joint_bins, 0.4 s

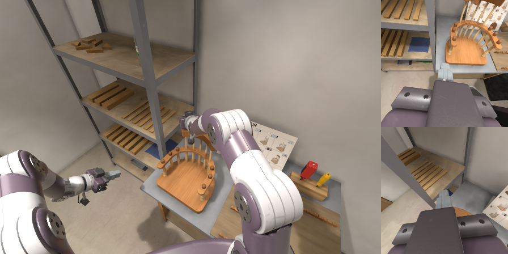R joints -5 25 43 71 1 -20 -1, 689 -137 1203, 88 7 -47, 8 -100 0, 0. L joints 28 39 36 87 -93 -54 21, 511 221 1073, 50 -65 -57, -81 -59 -3, 0. Torso joints 893. Base. Camera 24 -17 1773, 71 -16 -69, -22 -98 0

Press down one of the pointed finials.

128 139 155 123 126 37 131 0 128 128 128 128 128 128 128 0 128 128 128 128
